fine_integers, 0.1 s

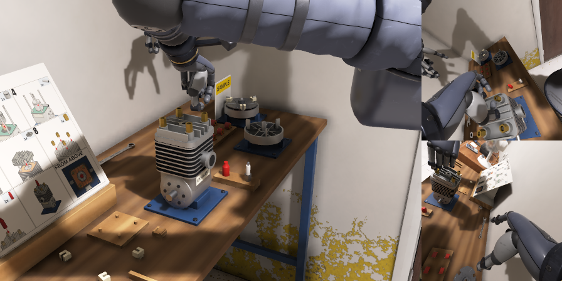R 600 -326 1092, 0 0 -100, 48 88 0, 96, tips 15 -12 123, 24 104 125, 7 106 125, -10 40 66, -21 39 59. L 432 -50 1027, 0 0 -100, 8 100 0, 13, tips 17 -28 107, 17 -67 108, 6 -43 74, -10 -40 66, -21 -39 60. Base. Camera 176 841 1380, 24 -88 -42, -97 -25 -1
60044,-32634,109222,7794,30432,-56,9600,1528,-1215,12272,2364,10356,12505,650,10577,12525,-975,4040,6590,-2095,3927,5936,43240,-4999,102665,-1208,-31352,32,1266,1740,-2758,10681,1718,-6701,10807,622,-4348,7401,-994,-3998,6582,-2096,-3887,5965,0,0,0

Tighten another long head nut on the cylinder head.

60024,-32648,109212,7796,30431,-55,9600,1521,-1222,12269,2371,10525,12443,655,10601,12528,-981,4046,6603,-2063,3928,5935,43258,-4989,102665,-1220,-31350,29,1270,1801,-2763,10657,1724,-6713,10793,620,-4312,7401,-999,-4006,6576,-2066,-3878,5973,7,0,0
